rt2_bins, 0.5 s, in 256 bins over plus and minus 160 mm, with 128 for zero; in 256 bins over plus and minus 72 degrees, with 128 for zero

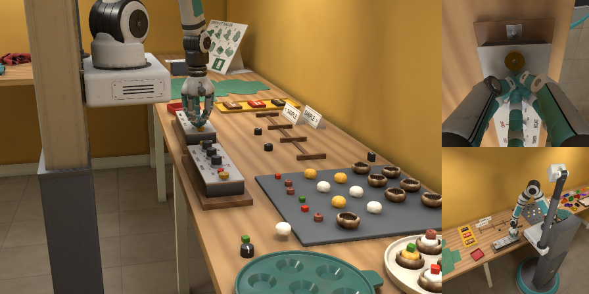R 306 235 82, 0 0 -100, -50 86 0, 3, tips 0 -8 148, 11 -2 148, 7 9 148, -5 8 148, -11 -3 148. Base. Camera -33 -1287 528, 25 91 -32, 96 -26 -1

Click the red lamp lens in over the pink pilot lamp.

0 138 130 144 128 128 129 247 128 119 132 138 125 132 134 137 132 121 138 132 118 126 133 128 128 128
